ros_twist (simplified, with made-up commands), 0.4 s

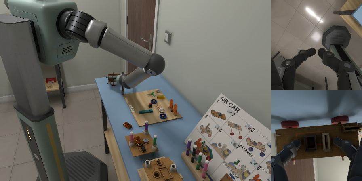R 491 -91 57, 62 64 -45, -71 71 2, 67, tips 0 -43 145, 23 96 135, 0 41 147, -23 102 129. L 375 413 397, 0 0 -100, 0 -100 0, 3, tips 0 11 145, 23 -101 131, 0 -9 146, -23 -101 131. Base. Camera -479 -930 743, 69 51 -52, 60 -80 2

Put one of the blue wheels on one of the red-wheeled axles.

right_twist: {linear: {x: -0.027, y: -0.039, z: 0.021}, angular: {x: -0.03, y: 0.02, z: 0.00}}
right_gripper: {position: 0.047}
right_thumb: {thumb_x: 0.000, thumb_y: 0.016, thumb_z: -0.001}
right_index: {index_x: 0.000, index_y: 0.008, index_z: -0.006}
right_middle: {middle_x: 0.000, middle_y: -0.025, middle_z: -0.003}
right_ring: {ring_x: 0.000, ring_y: -0.004, ring_z: 0.003}
left_twist: {linear: {x: 0.000, y: 0.000, z: 0.000}, angular: {x: 0.00, y: 0.00, z: 0.00}}
left_gripper: {position: 0.003}
left_thumb: {thumb_x: 0.000, thumb_y: 0.000, thumb_z: 0.000}
left_index: {index_x: 0.000, index_y: 0.000, index_z: 0.000}
left_middle: {middle_x: 0.000, middle_y: 0.000, middle_z: 0.000}
left_ring: {ring_x: 0.000, ring_y: 0.000, ring_z: 0.000}
cmd_vel: {linear: {x: 0.000, y: 0.000}, angular: {z: 0.000}}
